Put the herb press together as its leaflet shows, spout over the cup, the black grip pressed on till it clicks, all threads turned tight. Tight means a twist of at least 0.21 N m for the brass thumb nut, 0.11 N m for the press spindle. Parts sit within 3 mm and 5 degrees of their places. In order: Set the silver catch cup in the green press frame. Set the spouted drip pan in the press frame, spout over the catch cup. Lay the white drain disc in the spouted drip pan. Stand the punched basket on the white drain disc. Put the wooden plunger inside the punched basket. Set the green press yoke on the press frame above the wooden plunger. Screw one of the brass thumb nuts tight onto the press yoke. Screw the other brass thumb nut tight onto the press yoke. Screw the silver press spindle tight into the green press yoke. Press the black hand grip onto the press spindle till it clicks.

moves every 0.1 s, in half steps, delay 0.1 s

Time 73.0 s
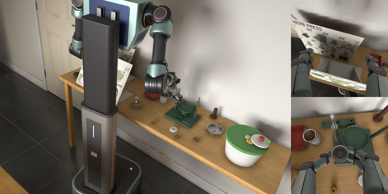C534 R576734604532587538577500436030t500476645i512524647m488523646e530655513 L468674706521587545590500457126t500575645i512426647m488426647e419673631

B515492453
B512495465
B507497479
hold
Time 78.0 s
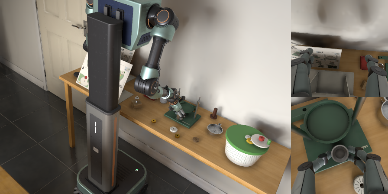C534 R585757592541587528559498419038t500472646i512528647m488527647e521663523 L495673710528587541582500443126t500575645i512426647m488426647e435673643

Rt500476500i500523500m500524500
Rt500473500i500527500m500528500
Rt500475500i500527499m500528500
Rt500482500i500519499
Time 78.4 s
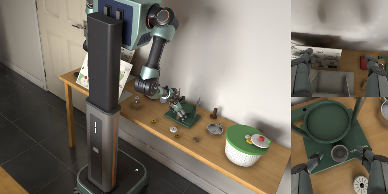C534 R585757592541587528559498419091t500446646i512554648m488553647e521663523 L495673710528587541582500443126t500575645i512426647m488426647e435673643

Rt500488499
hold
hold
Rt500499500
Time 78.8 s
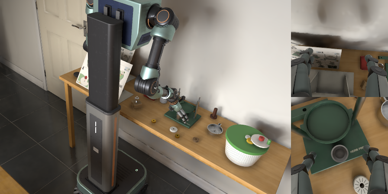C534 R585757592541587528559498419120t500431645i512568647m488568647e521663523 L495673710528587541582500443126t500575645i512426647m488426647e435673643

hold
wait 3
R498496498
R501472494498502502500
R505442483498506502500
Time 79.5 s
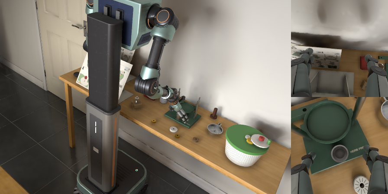C534 R585757592541587528559498419121t500430646i512568647m488568647e521663523 L495673710528587541582500443126t500575645i512426647m488426647e435673643

R519442451497514505500
R531458412495524507500
R546476393493532505500
R558488395494534501500
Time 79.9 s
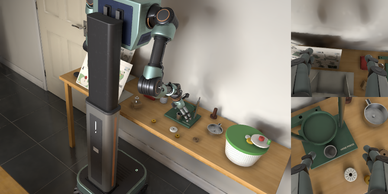C534 R588746582540589522550498414121t500430646i512568647m488568647e527656511 L495674710528587541582500443126t500575645i512426647m488426647e435673643

R578492421496534499500
R600494449496534501500
R614492489500534502500
R619494515503532505500
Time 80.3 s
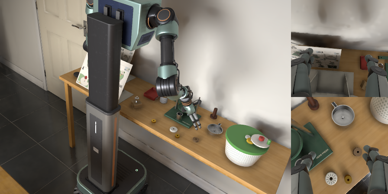C534 R602745565543590510531496405121t500430646i512568647m488568647e547649502 L495673709528587541582500443126t500575645i512426647m488426647e435673643

R618496529504532518500
R616498532504530532500
R597504526504526540500
R571516518502520542500
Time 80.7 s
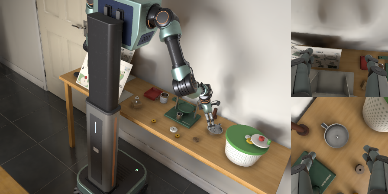C534 R627744568535594502507499400121t500430646i512568647m488568647e568652513 L495673710528587541582500443126t500575645i512426647m488426647e435673643

R550524515500516541500
R524532509500512531500
R507536505500508520500
R496526499500504510500
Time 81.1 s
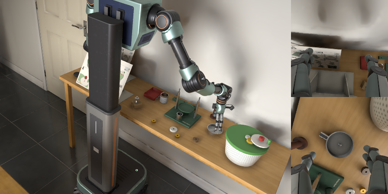C534 R641748572506600500493500400121t500430646i512568647m488568647e580657532 L495673710528587541582500443126t500575645i512426647m488426647e435673643

hold
hold
hold
R505520497500496498500t500505500i500496500m500497500
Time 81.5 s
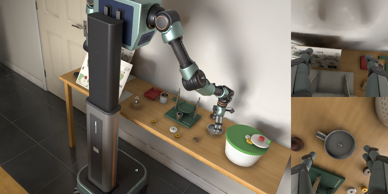C534 R641753572499600500490500401121t500430646i512568647m488568647e581658536 L495673710528587541582500443126t500575645i512426647m488426647e435673643

R509542496500492498500i500495500m500496500
R506548499t500505500i500495500
R502538500t500503500i500495500m500496500
R498522500t500502500i500495500m500497500
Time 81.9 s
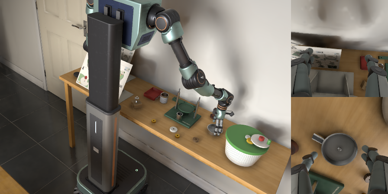C534 R643760572500600500494500400112t500435646i512563647m488565647e581660543 L495673710528587541582500443126t500575645i512426647m488426647e435673643

Rt500502500i500495500m500497500
Rt500503500i500495500m500497500
Rt500503500i500495500m500497500
Rt500503500i500495500m500497500
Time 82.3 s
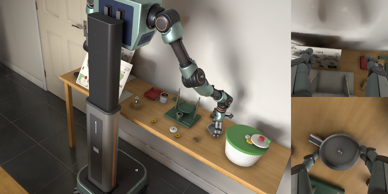C534 R643763572500600500493500400106t500437646i512559647m488561647e582660546 L495673710528587541582500443126t500575645i512426647m488426647e435673643

Rt500503500i500495500m500497500
Rt500503500i500495500m500496500
Rt500503499i500501500
Rt500499499i500501500m500496499
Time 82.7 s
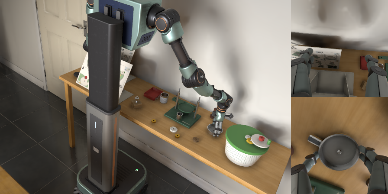C534 R643763572500600500493500400098t500441646i512554646m488558647e582660546 L495673710528587541582500443126t500575645i512426647m488426647e435673643

Rt500498500m500496499
Rm500496499
Rt500506501i500496501m500498501
Rt500514501i500491501m500494501
Rt500520500i500486500m500489501
Rt500519500i500486500m500485500
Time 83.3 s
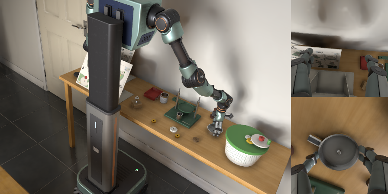C534 R643763572500600500493500400096t500441646i512554647m488554646e582660546 L495673710528587541582500443126t500575645i512426647m488426647e435673643

Rt500519500i500484500m500484500
R498492498500498498500
R495466497501490496500
R493438495500482490500
R482428493498466482500
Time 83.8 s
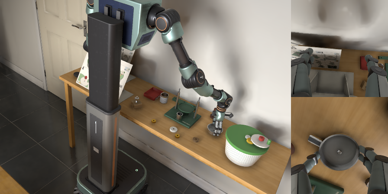C534 R643762572501600500495500400093t500444646i512553647m488553647e581660543 L495674710528587541582500443126t500575645i512426647m488426647e435673643

R470434492497452476500
R462434493496442472500
R455428497492434469500
R445420501487426468500
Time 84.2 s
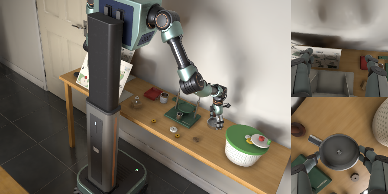C534 R639749570515599500522497403093t500444646i512553647m488553647e575654522 L495673710528587541582500443126t500575645i512426647m488426647e435673643

R439418510482420469500
R436418519478418474500
R436420527476418482500
R435422533474418491500
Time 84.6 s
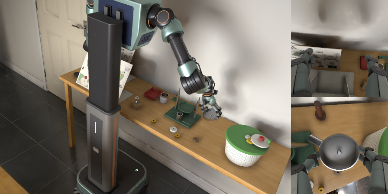C534 R627730572538592505572474436093t500444646i512553647m488553647e572641505 L495673710528587541582500443126t500575645i512426647m488426647e435673643

R435428544475416495500
R435438554475416495500
R441458563478422494500
R445474572482424493500
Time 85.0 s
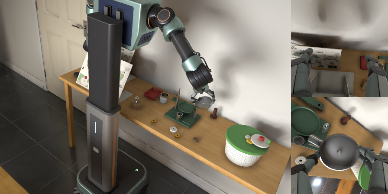C534 R615717579539592510592463487093t500443646i512553647m488553647e575634502 L495673710528587541582500443126t500575645i512426647m488426647e435673643

R453494573485428495500
R459508571485430497500
R467520568482432500500
R473536567477430507500
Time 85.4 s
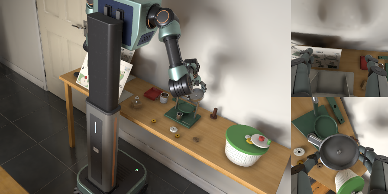C534 R603714596534592519580461546093t500443646i512553647m488553647e557653510 L495673710528587541582500443126t500575645i512426647m488426647e435673643

R475552560472426512500
R482570544471422516500
R491578524469424518500
R498576509471430520500
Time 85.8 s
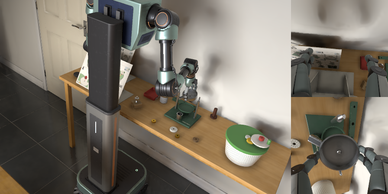C534 R598723607520597516552476582093t500443646i512553647m488553647e547668531 L495673710528587541582500443126t500575645i512426647m488426647e435673643

R498566502479440518500
R500554498486458513500
R500542498493476507500
R500522498496490503500
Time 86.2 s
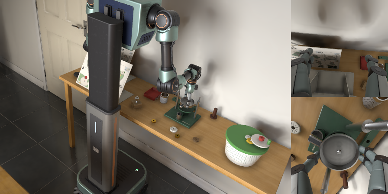C534 R598741609500600502507498600093t500443646i512553647m488553647e550672545 L495674710528587541582500443126t500575645i512426647m488426647e435673643

hold
hold
hold
hold
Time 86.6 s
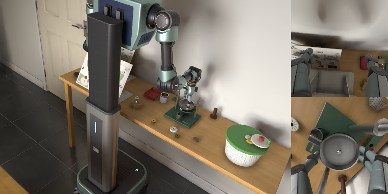C534 R598744609499600500503500600093t500443646i512553647m488553647e550672547 L495674710528587541582500443126t500575645i512426647m488426647e435673643

hold
hold
R500496500
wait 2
R500498498
hold
R500500498
R502504498
R502506498
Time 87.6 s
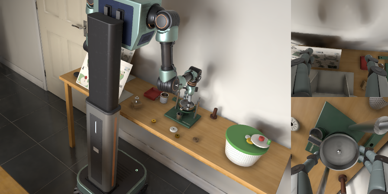C534 R598744609499600500503500600093t500443646i512553647m488553647e551672547 L495673710528587541582500443126t500575645i512426647m488426647e435673643

R500506498502500498500
R498508500
R498508498
R498506498
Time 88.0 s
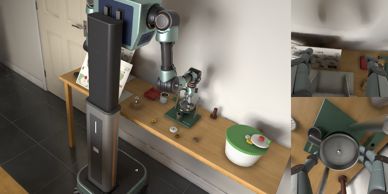C534 R598746609500600501503499600093t500443646i512553647m488553647e550672547 L495674710528587541582500443126t500575645i512426647m488426647e435673643

R498506498
R498506500
R498508498
hold
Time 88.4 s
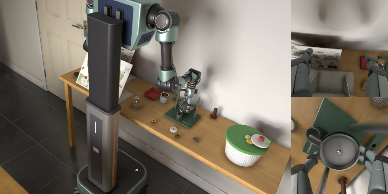C534 R598748609500600501503499600093t500444645i512553647m488553647e550673548 L495674710528587541582500443126t500575645i512426647m488426647e435673643

R500496498
hold
R500498498
hold
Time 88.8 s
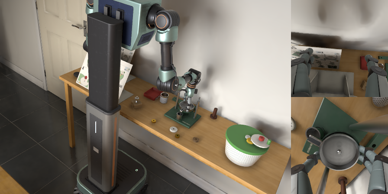C534 R598748609500600500503500600092t500443645i512553647m488553647e550673548 L495674710528587541582500443126t500575645i512426647m488426647e435673643

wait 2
Rt500512501i500490501m500490501
Rt500503500i500498500m500498500
Rt500499500i500501500m500501500
Rt500497500i500502500m500502500
Rt500497500i500503500m500503500
Rt500495500i500505500m500505500
Rt500495500i500507500m500507500
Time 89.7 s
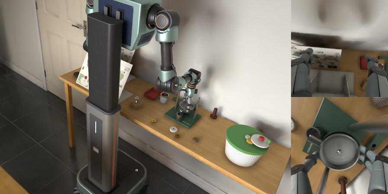C534 R598748609500600501503499600099t500440645i512556647m488556647e550673548 L495674710528587541582500443126t500575645i512426647m488426647e435673643

hold
hold
hold
Rt500501500
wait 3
R498494498
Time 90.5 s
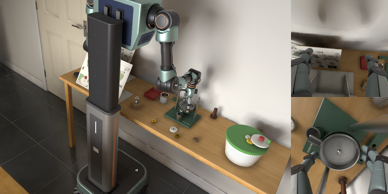C534 R598748609500600501503499600109t500437645i512562647m488562647e550673548 L495674710528587541582500443126t500575645i512426647m488426647e435673643

R498482498
R500470498
R500464498
R500468498
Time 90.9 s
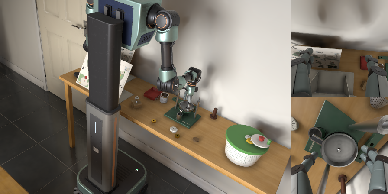C534 R598744609500600501503499600109t500437645i512562647m488562647e550672547 L495674710528587541582500443126t500575645i512426647m488426647e435673643

R498482498
hold
hold
hold
R490494482507518493500t500506500i500495500m500494500
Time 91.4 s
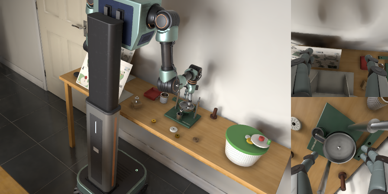C534 R598741609500600501503499600109t500437645i512562647m488562647e551672546 L495674710528587541582500443126t500575645i512426647m488426647e435673643

R480492463517536482500t500512500i500489500m500488500
R468496443526554475500i500489500m500488500
R460504434531566473500t500508500i500489500m500488500
R458512431531574482500t500505500i500488500m500488500
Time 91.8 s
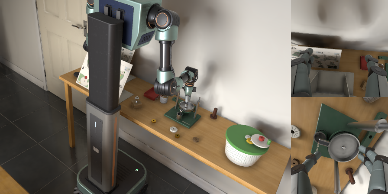C534 R595740603512599510525488596091t500446645i512554647m488553647e544669532 L495674710528587541582500443126t500575645i512426647m488426647e435673643

R458514431527578491500t500504500i500488500m500488500
R460516431522582500500t500505500i500489500m500490500
R459518429520586506500t500507500i500495500m500495500
R461518428516584511500t500509500i500496500m500497500
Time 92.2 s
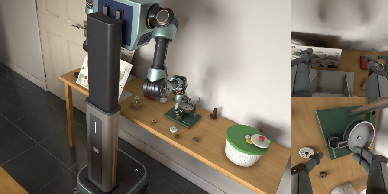C534 R588742590528595517565469570075t500450645i512543647m488542647e530660516 L495673710528587541582500443126t500575645i512426647m488426647e435673643

R459520427513584514500t500509500m500498500
R464522432507580523500t500502500i500494499m500495499
R470526441501576535500t500502500i500499500m500499500
R482532459498566539500t500504500i500497500m500497500
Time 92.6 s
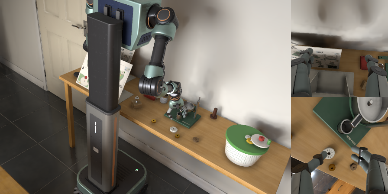C534 R579747575528596510594471516061t500460645i512538647m488538647e526654509 L495673710528587541582500443126t500575645i512426647m488426647e435673643

R489538476497554535500t500503500i500501500m500501500
R496540489497536525500i500501500m500501500
R499536496499520515500
R498520500
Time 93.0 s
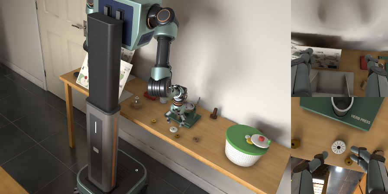C534 R575754567505600501596495473056t500462645i512536647m488536646e536656509 L495673710528587541582500443126t500575645i512426647m488426647e435673643

hold
hold
hold
hold
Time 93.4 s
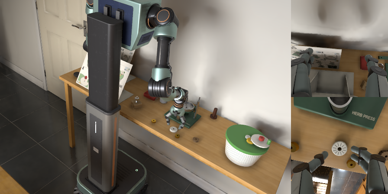C534 R575758567501600500595499468057t500462645i512537646m488537646e536657511 L495673710528587541582500443126t500575645i512426647m488426647e435673643

R500504498498500500500
R500508500
R500510500
R498510500
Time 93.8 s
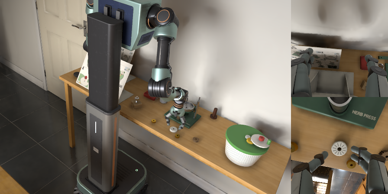C534 R575759567501600500595499468057t500462645i512537646m488537646e536658512 L495673710528587541582500443126t500575645i512426647m488426647e435673643

R498508500
R500510500500498500500
R500510498
R498510500
